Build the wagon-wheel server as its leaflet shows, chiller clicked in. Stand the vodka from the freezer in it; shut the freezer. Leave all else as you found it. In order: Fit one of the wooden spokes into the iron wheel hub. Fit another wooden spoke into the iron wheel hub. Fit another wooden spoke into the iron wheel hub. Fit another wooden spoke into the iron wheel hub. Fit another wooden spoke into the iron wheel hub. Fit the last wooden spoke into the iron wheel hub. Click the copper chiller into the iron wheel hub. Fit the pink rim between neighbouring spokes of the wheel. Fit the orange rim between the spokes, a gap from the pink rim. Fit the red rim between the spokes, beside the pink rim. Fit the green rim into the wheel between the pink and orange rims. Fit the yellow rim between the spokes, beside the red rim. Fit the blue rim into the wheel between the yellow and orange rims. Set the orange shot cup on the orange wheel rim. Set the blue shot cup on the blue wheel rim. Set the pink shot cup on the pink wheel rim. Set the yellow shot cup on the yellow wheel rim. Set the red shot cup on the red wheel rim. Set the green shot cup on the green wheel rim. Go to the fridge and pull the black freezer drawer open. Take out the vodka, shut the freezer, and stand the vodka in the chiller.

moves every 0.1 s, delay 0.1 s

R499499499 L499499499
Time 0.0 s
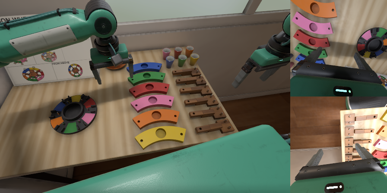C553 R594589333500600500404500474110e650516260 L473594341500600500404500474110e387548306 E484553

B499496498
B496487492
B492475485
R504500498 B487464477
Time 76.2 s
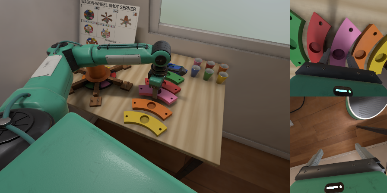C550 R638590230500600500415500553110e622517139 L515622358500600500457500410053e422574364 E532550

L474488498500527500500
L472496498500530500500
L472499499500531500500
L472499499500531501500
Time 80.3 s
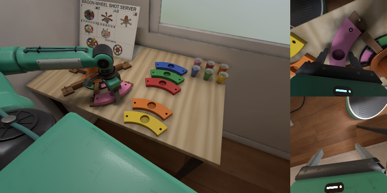C550 R638590230500600500415500553110e623517140 L463625356500600500441500581070e373561334 E532550

L505476497500504500500
L514474494500510500500
L525482490500517500500
L536495487500524500500e530508530
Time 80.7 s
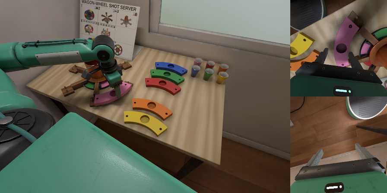C550 R638590230500600500415500553110e623517140 L468615355500600500450500586070e375560336 E532550

L542504486500528500500
L544506485500530500500
L544507484500530500500
L543508484500530500500
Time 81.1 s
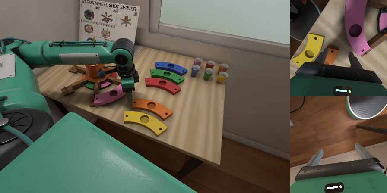C550 R638590230500600500415500553110e623517140 L486617348500600500490500599070e390565349 E532550

L541507485500528500500
L538506486500525500500e543507521
L530504489500521500500
L521502492500515499500
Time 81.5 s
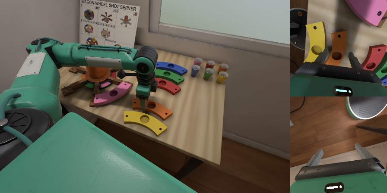C550 R638590230500600500415500553110e622517140 L503620342499600500530500595070e410570360 E532550

L512501495500508499500
L504501498500503500500
hold
hold
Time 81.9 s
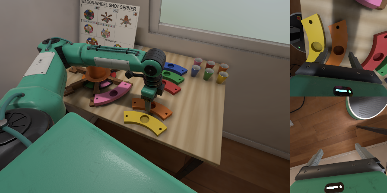C550 R638590230500600500415500553110e622517140 L508621340499600500541501591070e417571363 E532550

L499499499
L500503500500500499500
L501511501
L500516501
L500516500
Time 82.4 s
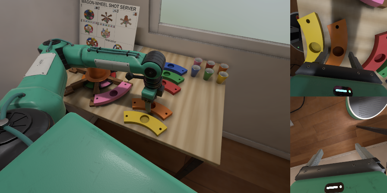C550 R638590230500600500415500553110e622517140 L508624341500600500541500591070e417572363 E532550

L499512500501500499460
L499505499501500499460
L499501499500500500460
L499500500500500500490
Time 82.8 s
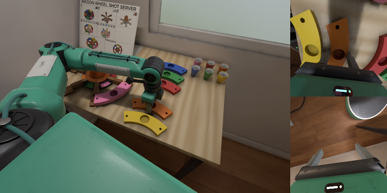C550 R638590230500600500415500553110e622517140 L508628341501600500541499591053e417574362 E532550

L499494500500500500490
L498482499500499500490
L488473498500495500500
L469471496500487500500
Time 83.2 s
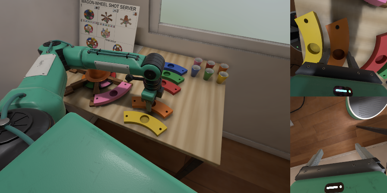C550 R638590230500600500415500553110e622517139 L508623341501600500539500592053e417573362 E532550

L453474496500480500500
L443478496500476500500
L440481496500475500500
L439481498500474500500
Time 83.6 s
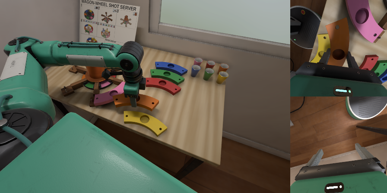C550 R638589230500600500415500553110e622517140 L487613339501600501509499600053e398566355 E532550

L439481500499474500500
L439480503499473501500
L440480506500473501500
L440480510500473500500
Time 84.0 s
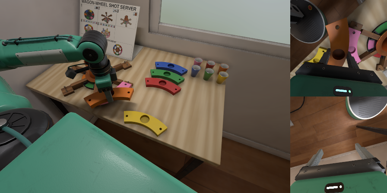C550 R638589230500600500415500553110e623517140 L461605341501600500470500595053e371557332 E532550

L442480514500473500500e467486438
L443480519500472500500e476491445
L445480524500472500500e484494456
L447480527500472501500e490497469
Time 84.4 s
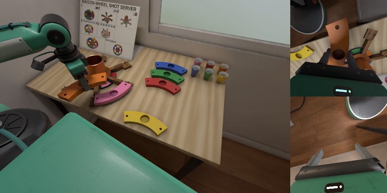C550 R638590231500600500415500553110e623517140 L436596348501600500434500575053e356551305 E532550

L450479531500472501500
L452480535500473501500
L456491537500474500500
L461510538501475500500
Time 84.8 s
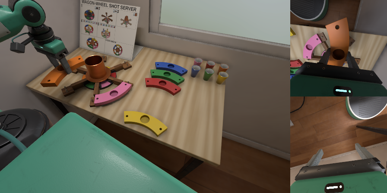C550 R638590231500600500415500553110e623517140 L415589363500600500409501542053e353549295 E532550

L465527537501477501500e501500505
L469539535500479501500e503501511
L474543533501482500500e504502514
L477541530501483500500
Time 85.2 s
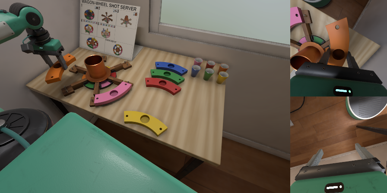C550 R638590231500600500415500553110e623517140 L399604380500600500400500506053e354549298 E532550

L481534524501486501500
L487525517500490501500
L493514510500495500500
L498505504501498500500
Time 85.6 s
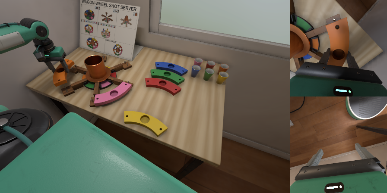C550 R638590230500600500415500553110e623517140 L393615388500600500400500490053e355549302 E532550

hold
hold
hold
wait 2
L502499499
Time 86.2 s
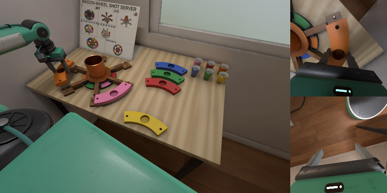C550 R638590230500600500415500553110e623517140 L393616388500600501401500489053e355549303 E532550

hold
hold
hold
L499505498
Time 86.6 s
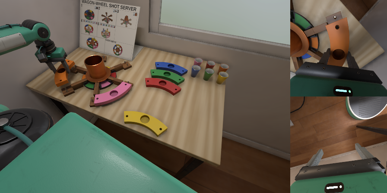C550 R638590230500600500415500553110e623517140 L393616388500600501401500490053e355549303 E532550

L499512498
L499514498
L500511499
L500509499
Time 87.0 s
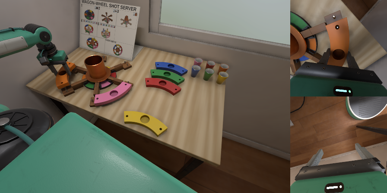C550 R638590230500600500415500553110e623517140 L393620388500600500401500490053e356549303 E532550

L500507499
L500507499
L500506499
L500504499
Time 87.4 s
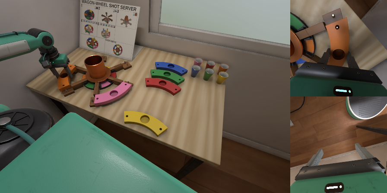C550 R638590230500600500415500553110e623517140 L393624388500600501401500490053e356549304 E532550

hold
hold
hold
L500501499500500500517
hold
